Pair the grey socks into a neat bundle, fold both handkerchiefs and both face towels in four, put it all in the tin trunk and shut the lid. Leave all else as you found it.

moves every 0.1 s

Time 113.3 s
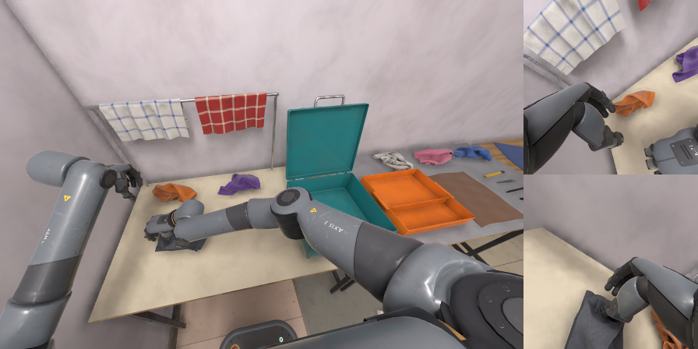C545 R404661326469595501405469502022t517528623i525566624m506566624r486566621e520585305 L395613345500600500519500402040t517482624i526425625m506425625r485425621e399608243 E490545

R498499500e498499499
R499495499e502499502
R500490499e506499504
R502488500e508500505
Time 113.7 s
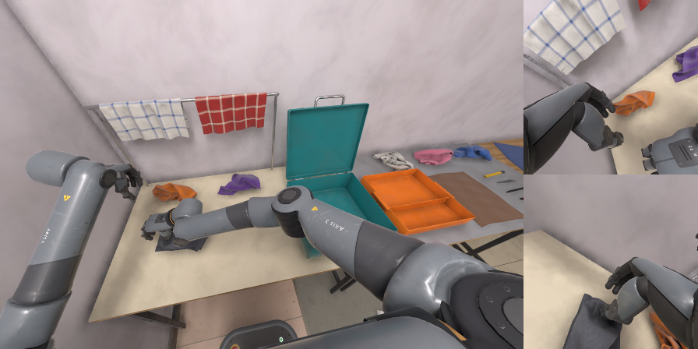C545 R404658326469595501405469502029t517524623i526570625m506570625r485570621e521584306 L395613345500600500519500402040t517482624i526425625m506425625r485425621e399608243 E490545

R502488499e508500504
R501489499e507499504
R503489499t500499500i500501500m500501500r500501500e509500505
R516490500499502498500e523507507
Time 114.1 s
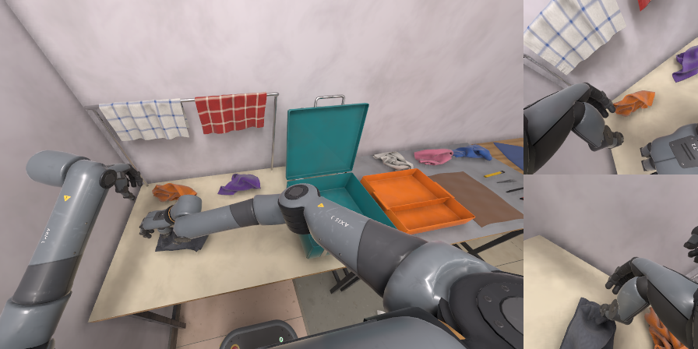C545 R406654326469595501405469503030t517524623i526570625m506570625r485571621e524584308 L395613345500600500519500402040t517482624i526425625m506425625r485425621e399608243 E490545

R530491500499504495500t500498500i500502500m500502500r500502500
R538492501499505494500
R538492500499506494500t500497500i500502500m500502500r500502500
R537493500499506494500
